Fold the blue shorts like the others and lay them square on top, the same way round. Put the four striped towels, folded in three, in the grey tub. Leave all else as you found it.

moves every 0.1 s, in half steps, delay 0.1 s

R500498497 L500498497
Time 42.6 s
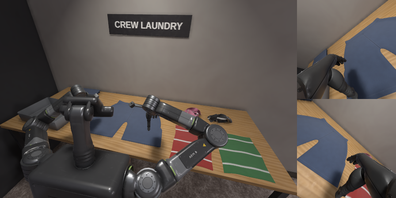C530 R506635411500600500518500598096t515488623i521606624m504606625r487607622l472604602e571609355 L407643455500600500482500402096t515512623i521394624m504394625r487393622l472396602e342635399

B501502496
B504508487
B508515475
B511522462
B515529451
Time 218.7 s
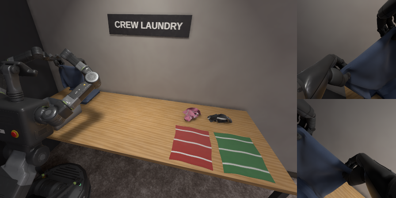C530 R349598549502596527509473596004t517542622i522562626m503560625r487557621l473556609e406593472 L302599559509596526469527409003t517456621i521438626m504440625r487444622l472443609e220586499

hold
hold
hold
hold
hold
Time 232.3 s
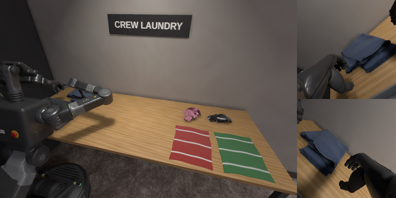C530 R357651528501598521507479598050t515515624i521579625m504579625r488579622l472582609e427619461 L291651542508598520466521408050t515485624i521421625m504421625r487420622l472419609e200609497

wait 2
L500498497
hold
L501498498m500501500
L510500501500498500500
L520502504t500499500r500501500l500501500
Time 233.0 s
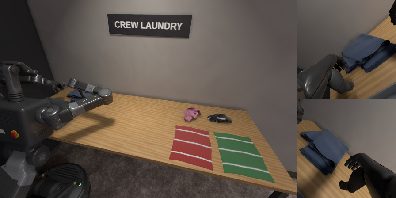C530 R357651528502598521507479598050t515515624i521579625m504579625r488579622l472582609e427619461 L291651542508598519466521408050t515485624i521421625m504421625r487420622l472419609e200609497

L533504510499496502500t501495500i500502500m500501500
L543506514499496502500t500498500m500502500r500502500l500502500
L552510519499494502500t500497500i500502500r500502500l500502500
L557512526500494500500t500492499i500505499m500503499r500503500l500503500e563492537
L557516532500494500500t500499500i500501500m500501500l500502500e568494535
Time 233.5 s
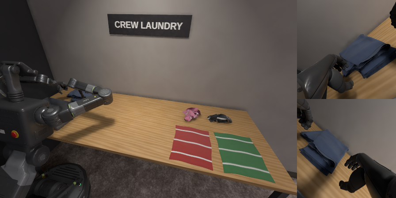C530 R357651528502598521507479598050t515515624i521579625m504579625r488579622l472582609e427619461 L300653545506598518469519407045t515483624i521423625m504423625r487422622l472420609e210608504

L553520533500496500500t500495500i500503500m500502500r500502500l500502500
L551522536500496500500t500502501i500500501
L548526539498496499500t500498500i500501500m500501500r500502500l500501500
L541524535t500502500m500501500l500501500
L532522530500498500500i500501500m500501500
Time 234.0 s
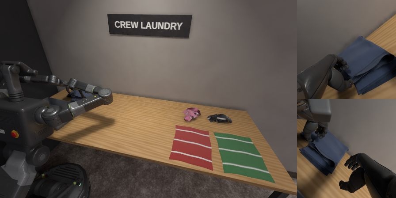C530 R357651528502598521507479598050t515515624i521579625m504579625r488579622l472582609e427619461 L314658555505598517473518405038t515479624i521426625m504425625r487425622l472423609e226608512

L521516524
L514512517
L506504508
hold
L498498499
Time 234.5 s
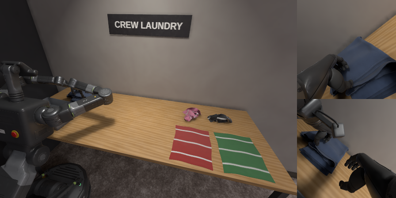C530 R357651528501598521507479598050t515515624i521579625m504579625r488579622l472582609e427619461 L320663561505598517474518405039t515480624i521427625m504426625r487426622l472424609e233611515

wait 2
L498500499
L498506499
L498510496e504500501
L500514494
L500518494
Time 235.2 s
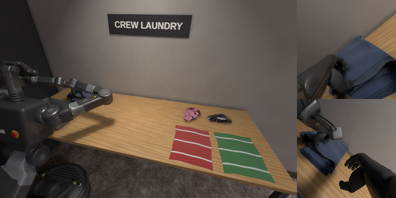C530 R357651528501598521507479598050t515515624i521579625m504579625r488579622l472582609e427619461 L320665561505598517474518405039t515480624i521427625m504426625r487426622l472424609e233612515

L498524493
L498522493
L498516496
L498512496
L498510496
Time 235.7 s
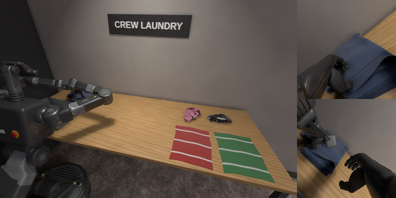C530 R357651528501598521507479597050t515515624i521579625m504579625r488579622l472582609e427619461 L320670560505598518474518405039t515480624i521427625m504426625r487426622l472424609e233614515

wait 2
Lm500501500
Lt501502501
hold
Lt501501501i500501500r500504500l500504500
Lt501493499i500505499m500502500r500507500l500507500
Lt502485497i500509498m500505499
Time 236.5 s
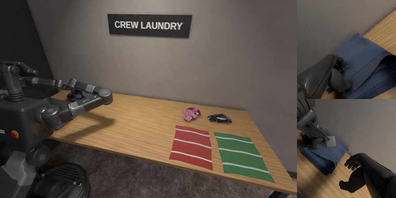C530 R357651528501598521507479598050t515515624i521579625m504579625r488579622l472582609e427619461 L320670560505598517474518405037t515478624i521427625m504427625r487427622l472425609e233615515

L497506500t502482496i500510498m500505499
Lt502479494i500511498m500507498r500502500l500502500
Lt501487496m500506499r500503500l500503500
Lt500496500i500504500r500504500l500505500
Lt499505503i500500501m500502501r500505500l500505500
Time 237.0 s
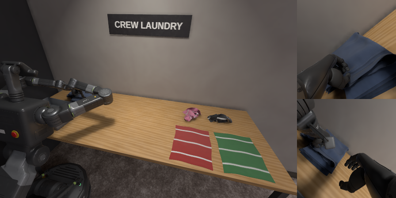C530 R357651528501598521507479598050t515515624i521579625m504579625r488579622l472582609e427619461 L320671560505598517474518405004t517457619i521440623m504435623r487434622l472432609e233615515

Lt499507503r500504500l500504500
Lt499506502r500503500l500503500
L500498500t499506502i500499501r500501500l501500500
Lt499507503i500498501m500500501r500498500l500498500
Lt499509503i500497501r500496500l500496500
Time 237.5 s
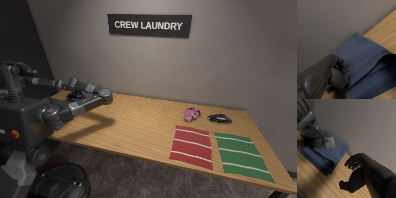C530 R357651528501598521507479597050t515515624i521579625m504579625r488579622l472582609e427619461 L320671560505598517474518405009t516461622i521439624m504437624r487439622l472438609e233615515

hold
L498500499t500504501i500499500r500502500l500502500
Lt500498500i500503500m500501500r500506500l500506500
L500502500t500494498i500505499m500502499
Lt500492498i500506499m500503499
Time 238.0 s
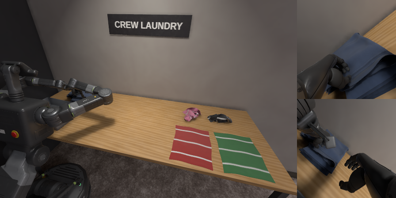C530 R357651528501598521507479597050t515515624i521579625m504579625r488579622l472582609e427619461 L320671560505598517474518405012t516464623i521438625m504437625r487439622l472437609e233615515

Lt501487495i500508497m500505498
Lt502486494i499508497m500505498r500501500l500501500
Lt503480490i499512495m500506497
L498498499t503481491i499513495m500505498r500501500l500501500
Lt503480490i499514495m500505499
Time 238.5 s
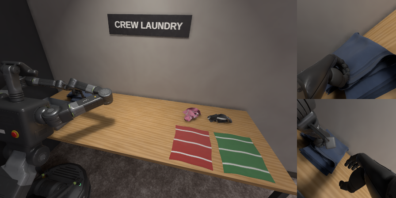C530 R357651528501598521507479598050t515515624i521579625m504579625r488579622l472582609e427619461 L320671560505598517474518405000t515455620i521442624m504442623r487443622l472441609e233615516

L499498502t503479489i499515494r500502500l500502500
Lt504478489i500517494m500505499r500502500
Lt504478488i500517493m501505498r500503500l500503500
Lt504478488i499518493m501506498
Lr500502500l501502500
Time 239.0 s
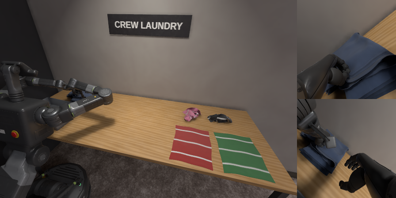C530 R357651528501598521507479597050t515515624i521579625m504579625r488579622l472582609e427619461 L320671561505598518474518405000t516448618i522445624m504445623r487445622l472443609e233615516

Lt504483491m500506498
hold
Li501517493r500501500l500501500
Lt505482490
Li500518493m501507498r500501500
Lm501507497r500501500l500501500
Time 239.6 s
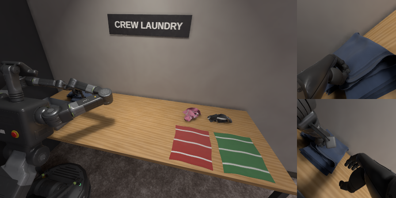C530 R357651528501598521507479597050t515515624i521579625m504579625r488579622l472582609e427619461 L320671561505598518474518405000t515448619i522445625m504445624r487447622l473446609e233615516

hold
Lt504481489i498517492m500508497r500502500l500501500
L500496497499500502500
L501492498497500500500
L500486500494500500500
L499482502494500500500
L499476502493500502500l500501500
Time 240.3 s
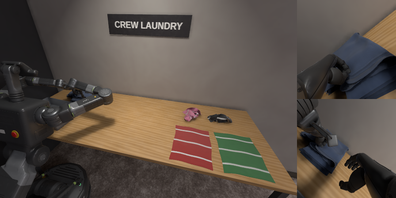C530 R357651528501598521507479598050t515515624i521579625m504579625r488579622l472582609e427619461 L320670561504599515474516405000t514448619i522446625m503446624r487449622l473447609e233615516

L500472503492500503500e510480498
L502470504492500503500e514480499
L502470504493500502500e511484499
L500472506490498502500e511486499
L501470508490500502500
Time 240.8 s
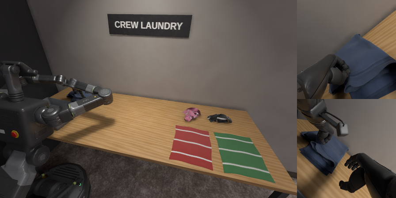C530 R357651528501598521507479598050t515515624i521579625m504579625r488579622l472582609e427619461 L320664562502600508474509404000t514448619i522446625m503446624r487449622l472448609e235610515

L500474506490500502500
L500480506493500502500
L500484506496500502500
L500488503497500500500
hold
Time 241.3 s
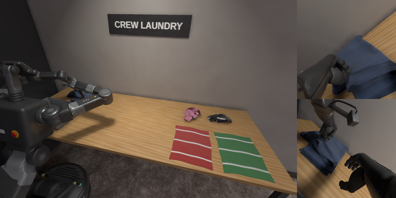C530 R357651528501598521507479598050t515515624i521579625m504579625r488579622l472582609e427619461 L321658564500600501474501403000t514448619i522446625m503446624r487449622l472448609e238608515

hold
hold
hold
L499494502
L500492503499500502500
L503488505
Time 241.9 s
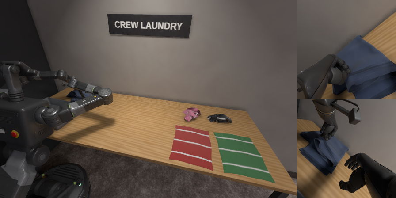C530 R357651528501598521507479597050t515515624i521579625m504579625r488579622l472582609e427619461 L321657564500600500474500403000t514448619i522446625m503446624r487449622l472448609e238607515

L506486508
L506484511498500499500
L507480514497500500500
L508480515
L509480514
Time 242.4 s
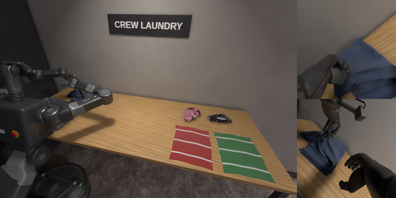C530 R357651528501598521507479597050t515515624i521579625m504579625r488579622l472582609e427619461 L322654567499600498474498403000t514448619i522446625m503446624r487449622l472448609e241607515

L508482512498500499500
L506484511497500500500
L503488508
L502490504
hold
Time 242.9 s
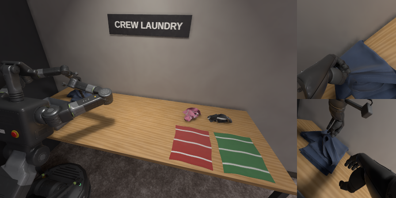C530 R357651528501598521507479597050t515515624i521579625m504579625r488579622l472582609e427619461 L324650570499600496474496404000t514448619i522446625m503446624r487449622l472448609e245606515

hold
L498498499
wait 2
L498498499
L497500497
L495502493
L494504489
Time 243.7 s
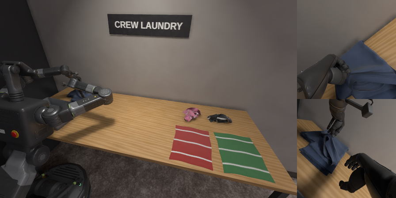C530 R357651528501598521507479597050t515515624i521579625m504579625r488579622l472582609e427619461 L325650570499600497474497404000t514448619i522446625m503446624r487449622l472448609e246606515

L491506486
L489512482
L486516480e483500498
L486520477
L487520478
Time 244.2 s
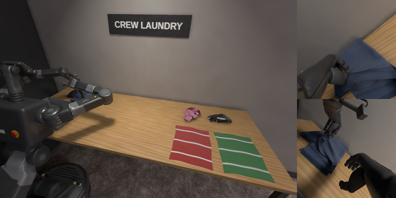C530 R357651528501598521507479598050t515515624i521579625m504579625r488579622l472582609e427619461 L322654567499600497474497404000t514448619i522446625m503446624r487449622l472448609e242606515

L490522478
L490524481
L492526482
L493526481504500498500
L493528483507500498500
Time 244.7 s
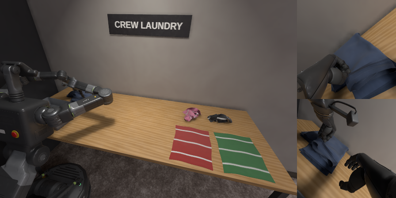C530 R357651528501598521507479597050t515515624i521579625m504579625r488579622l472582609e427619461 L320660562499600497474497404000t514448619i522446625m503446624r487449622l472448609e238608515

L495528488510500498500
L497526492510500498500
L497524497513500498500
L496520499514500496500e494510500
L498514499511500496500e497506500
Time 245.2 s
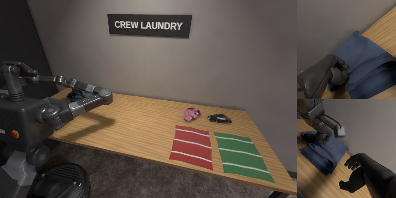C530 R357651528501598521507479598050t515515624i521579625m504579625r488579622l472582609e427619461 L319668560501600507474507404000t514448619i522446624m503446624r487449622l472448609e234612515

L498508499508500497500e497504500
hold
hold
hold
hold
L498502499507500498500
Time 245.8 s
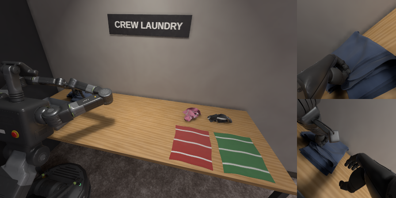C530 R357651528501598521507479598050t515515624i521579625m504579625r488579622l472582609e427619461 L319670561503599512474512404000t514448619i522446624m503446624r487449622l472448609e233613515

L498506496513500498500t505481489
L498506496510500498500t504488494i498511495m501505498r500498500l500498500
L498504496t502504502i499503499m501500500r500495500l500494500
L497502497t501516505i499496501m501496501r500492500l501494500
Lt501517505l500494500
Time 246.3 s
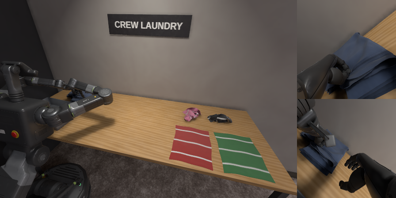C530 R357651528501598521507479597050t515515624i521579625m504579625r488579622l472582609e427619461 L319670560505598518474518405000t515449620i522445625m504446624r487447622l472446609e233614515

L497500497t501521504i499493500m500493501r500493500l500493500
Lt500514502i499497500m500496501r500498500l499496500
L497498495t500516501i500493500m500494500r500495500l500494500
Lt500513501i500495500m500497500r500497500l500497500
L498500496t500515501i500493500m500495500r500495500l500495500
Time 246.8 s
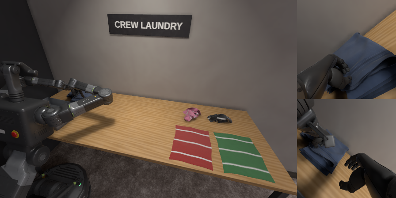C530 R357651528501598521507479598050t515515624i521579625m504579625r488579622l472582609e427619461 L319670560505598518474518405015t516468624i521439625m504439625r487439622l472437609e232614515

L498500496i500496500r500496500l500496500
Lt499512500i500496500m500496500r500495500l500495500
L497500495t499511500i500496500m500495500r500495500l500495500
Li500495500r500496500
L500500494t499510500i500493500m500495500r500495500l500495500
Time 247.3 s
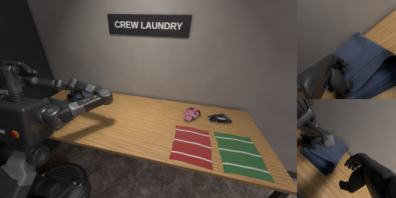C530 R357651528501598521507479598050t515515624i521579625m504579625r488579622l472582609e427619461 L319670559505598517474518405033t516480624i521432625m504433625r487432622l472429609e232614515

L500500494t499508500i500494500
Lt499506500l500498500
L498500496t500497500i500501500m500501500r500503500l500504500
Lt501489500i500505500m500503500r500506500l500506500
L500492497t501483498i500508499m500504499
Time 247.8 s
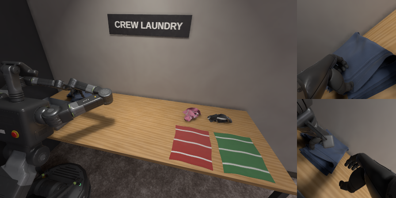C530 R357651528501598521507479597050t515515624i521579625m504579625r488579622l472582609e427619461 L319670559505598517474518405043t515484624i521425625m504428625r487428622l472426609e232614515

L498484499t501484498i500507499m500504499
L498472499t500494499i500502500m500500499r500499500l500499500
L498462496500500500500t500505501i500496501m500496501r500495500l500495500
L497456492t499515502i500490501m500491501r500490500l500490500
L492454491t499509502i500495501m500496501r500495500l500496500e494476492
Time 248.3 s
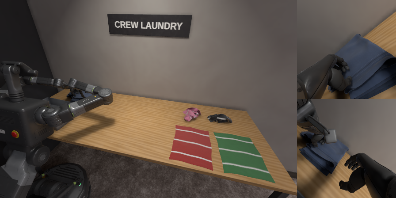C530 R357651528501598521507479598050t515515624i521579625m504579625r488579622l472582609e427619461 L318666558505598517474518405024t516470623i521432625m504431624r487431622l472429609e231612514

L488454487t499509501i500494500m500494500r500494500l500495500e486470488
L482454481500502500500t500503500i500499500m500498500r500498500l500499500
L475460473t500504500i500497500m500496500r500497500l500496500
L468460470500502500500m500499500l500498500
L461464463500504500500t500503500i500498500m500498500r500498500l500498500
